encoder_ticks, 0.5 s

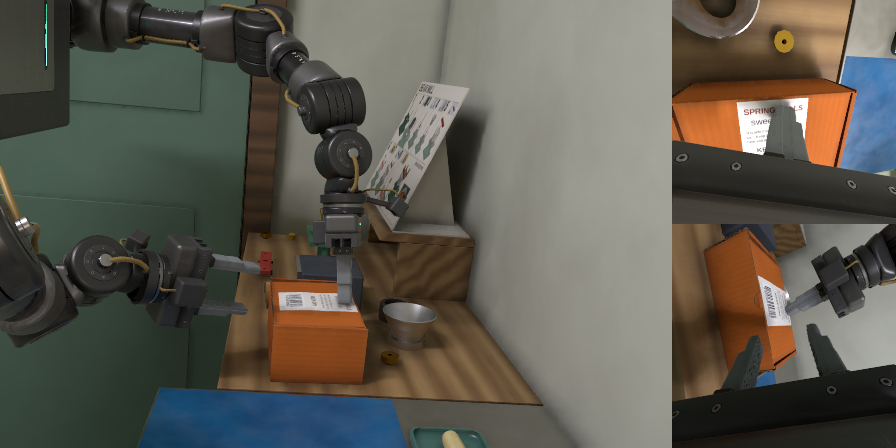R joints 51 37 -121 120 63 -32 -51, 478 -90 950, 80 56 -21, 23 4 97, 50. L joints 91 -2 -118 63 -50 12 -23, 621 -15 928, 11 -23 -97, -9 -97 23, 0. Torso joints 814. Base. Camera 589 -962 1259, 1 97 -23, 100 1 9
2624,2473,675,3417,2764,1687,1473,50,3081,2028,705,2769,1484,2181,1783,0,814,0,0,2048

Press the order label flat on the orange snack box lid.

2627,2529,662,3460,2766,1718,1461,50,3077,2025,703,2763,1486,2182,1781,0,815,0,0,2048
